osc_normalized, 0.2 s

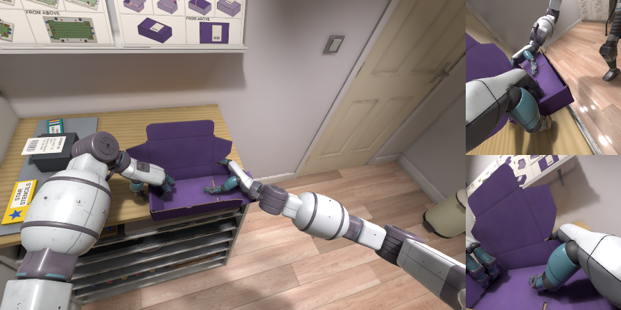R 777 -29 904, 45 77 -46, 89 -34 30, 73, tips 31 14 153, 30 105 154, 6 110 155. L 781 175 915, 0 0 -100, 25 97 0, 41, tips 22 -29 153, 29 -89 154, 6 -91 154. Base. Camera 330 243 1630, 52 -42 -74, -50 -86 14

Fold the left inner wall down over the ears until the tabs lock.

[0.000, 0.000, 0.000, 0.000, 0.000, 0.000, -0.29, 0.000, 0.000, 0.000, 0.000, 0.000, 0.000, 0.000, 0.000, 0.000, 0.002, 0.013, -0.048, 0.000, 0.000, 0.000, 0.40, 0.000, 0.000, 0.000, -0.001, 0.010, 0.003, 0.000, 0.006, 0.000, 0.000, 0.000, 0.000]
